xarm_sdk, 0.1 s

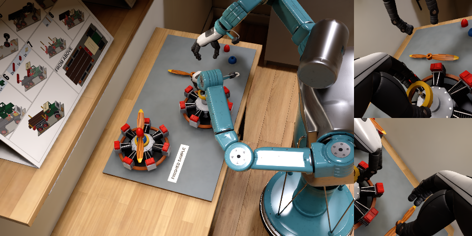R 499 -280 215, 0 0 -100, 100 0 0, 47, tips 15 16 125, 21 77 125, 4 78 125. L 508 -142 163, -13 -8 -99, -58 81 1, 48, tips 15 -13 124, 21 -76 125, 4 -76 126. Base. Camera 491 908 1427, 8 -59 -81, -100 -3 -7
right.set_servo_cartesian([498.8, -279.6, 214.6, -179.9, 0.0, 90.3])
right.set_gripper_position(413)
right.move_thumb(15.0, 15.8, 124.7)
right.move_index(21.2, 76.9, 125.1)
right.move_middle(4.4, 77.9, 125.2)
left.set_servo_cartesian([508.2, -141.7, 162.8, 179.5, -8.8, -144.1])
left.set_gripper_position(426)
left.move_thumb(15.3, -13.1, 124.3)
left.move_index(21.0, -75.8, 125.3)
left.move_middle(4.0, -76.5, 125.5)
base.move(0.0, 0.0, 0.0)

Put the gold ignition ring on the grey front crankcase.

right.set_servo_cartesian([499.0, -279.1, 214.6, -179.9, 0.0, 90.3])
right.move_thumb(14.8, 15.8, 124.7)
right.move_index(21.2, 77.5, 125.1)
right.move_middle(4.5, 77.9, 125.2)
left.set_servo_cartesian([507.9, -144.7, 130.9, 180.1, -9.1, -144.2])
left.set_gripper_position(294)
left.move_thumb(16.0, -26.4, 122.6)
left.move_index(20.5, -67.3, 124.1)
left.move_middle(4.3, -70.9, 124.4)
base.move(0.1, 0.0, 0.0)
